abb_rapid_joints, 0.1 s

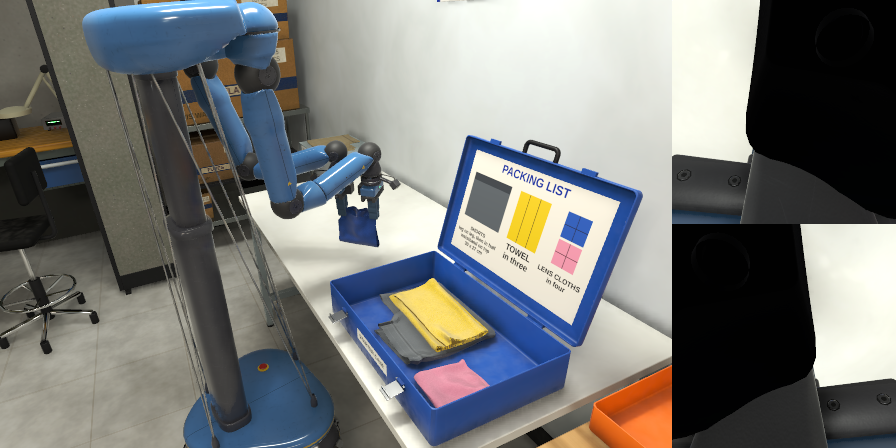R joints -2 0 109 3 -104 -119, 450 -191 186, 9 5 -99, 84 53 10, 5. L joints -48 13 94 -6 -105 -11, 388 -93 186, 9 5 -99, -84 -53 -10, 6. Torso joints 836. Base. Camera -426 -1337 850, 48 76 -43, 83 -56 -7
T_ROB_R: MoveAbsJ [-2.1,0.3,109.2,3.0,-104.3,-119.4], vmax, fine, tool0;
T_ROB_R: g_MoveTo 5.3;
T_ROB_L: MoveAbsJ [-48.1,12.7,93.5,-5.9,-105.2,-11.4], vmax, fine, tool0;
T_ROB_L: g_MoveTo 6.2;
Set_torso [836.4];
Set_base [0.0,0.0,0.0];

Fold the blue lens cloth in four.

T_ROB_R: MoveAbsJ [-2.1,0.3,109.1,3.0,-104.4,-119.5], vmax, fine, tool0;
T_ROB_R: g_MoveTo 0.0;
T_ROB_L: MoveAbsJ [-48.0,12.8,93.6,-5.9,-105.2,-11.4], vmax, fine, tool0;
T_ROB_L: g_MoveTo 4.5;
